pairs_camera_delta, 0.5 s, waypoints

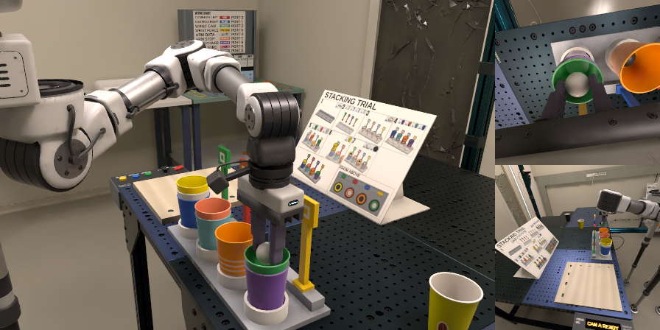R 32 138 661, -1 94 35, -57 -29 77, 35. Base. Camera 492, 1 -94 -35

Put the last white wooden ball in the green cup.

position x=+0 y=+16 z=+6 rotation rx=-0.1 ry=+0.0 rz=-0.1 grip=-4 | base forward=+0 left=+0 turn_left=+0.0
